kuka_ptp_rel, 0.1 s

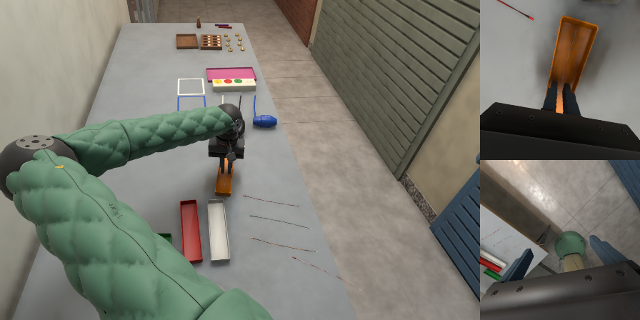R joints 101 28 -83 112 -76 97 -95, 640 31 371, 0 0 -100, 0 -100 0, 110. L joints 79 80 -96 96 86 -73 41, 678 668 19, 0 0 -100, -41 91 0, 12. Torso joints 699. Camera 34 334 751, 66 29 -69, 45 -89 5

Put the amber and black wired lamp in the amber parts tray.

L: PTP_REL {A1 0.13, A2 0.09, A3 0.15, A4 0.08, A5 0.06, A6 -0.27, A7 -0.03}
